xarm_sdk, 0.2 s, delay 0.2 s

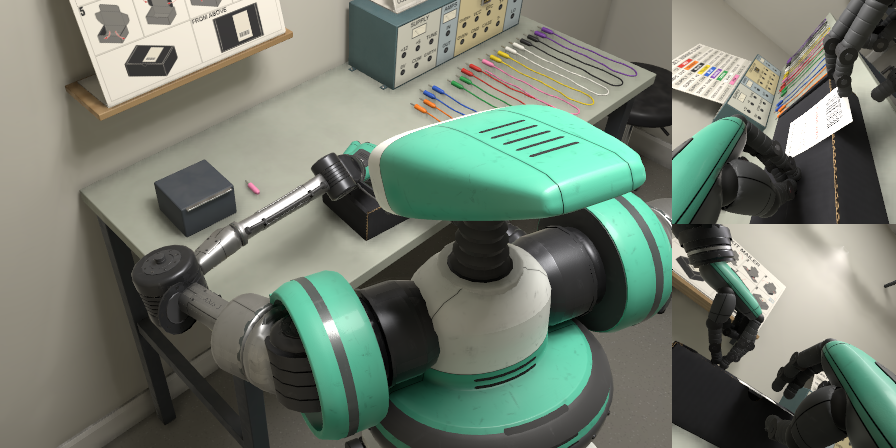R 459 -197 928, 87 23 -44, 43 11 90, 24, tips 14 27 124, 24 66 125, 6 67 125, -10 40 66, -22 39 59. L 539 -97 938, 38 -18 -91, -47 81 -36, 0, tips 14 -41 124, 24 -51 126, 6 -55 125, -10 -41 66, -22 -39 59. Base. Camera -447 402 1862, 67 -29 -68, -40 -92 0
right.set_servo_cartesian([458.8, -197.2, 927.6, 116.2, -0.3, 104.7])
right.set_gripper_position(211)
right.move_thumb(14.4, 27.4, 124.2)
right.move_index(23.9, 65.9, 125.2)
right.move_middle(6.1, 66.5, 125.2)
right.move_ring(-9.6, 40.0, 65.8)
right.move_little(-21.7, 39.2, 59.3)
left.set_servo_cartesian([538.9, -97.3, 937.7, -158.3, 13.0, -144.8])
left.set_gripper_position(0)
left.move_thumb(13.9, -41.1, 123.7)
left.move_index(23.9, -50.5, 125.5)
left.move_middle(6.4, -54.8, 125.1)
left.move_ring(-9.7, -40.6, 65.5)
left.move_little(-21.5, -38.7, 59.2)
base.move(0.0, 0.0, 0.0)

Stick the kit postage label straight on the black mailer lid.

right.set_servo_cartesian([460.3, -198.1, 926.8, 116.4, -0.4, 104.7])
right.set_gripper_position(209)
right.move_thumb(14.5, 27.1, 124.3)
right.move_index(23.9, 66.0, 125.2)
right.move_middle(6.0, 65.9, 125.2)
right.move_ring(-9.6, 40.2, 65.4)
right.move_little(-21.6, 39.2, 59.3)
left.set_servo_cartesian([540.4, -97.9, 932.4, -158.5, 12.8, -144.7])
left.move_thumb(17.0, -57.8, 117.1)
left.move_index(21.6, -42.0, 121.7)
left.move_middle(5.5, -44.6, 120.9)
left.move_ring(-9.7, -40.6, 63.0)
left.move_little(-20.5, -39.7, 57.2)
base.move(0.1, -0.1, 0.0)
